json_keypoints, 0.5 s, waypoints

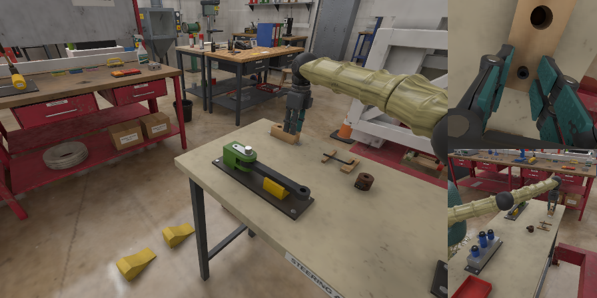R 917 139 942, 0 0 -100, 94 -34 0, 30. Camera 129 41 1323, 75 38 -54, 46 -89 0
{"arm": {"points": [917.4, 138.8, 1062.4, 893.7, 147.1, 942.4, 940.8, 130.3, 942.4]}}

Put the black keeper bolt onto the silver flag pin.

{"arm": {"points": [917.8, 139.3, 1060.1, 899.7, 145.2, 940.2, 935.0, 132.6, 940.1]}}
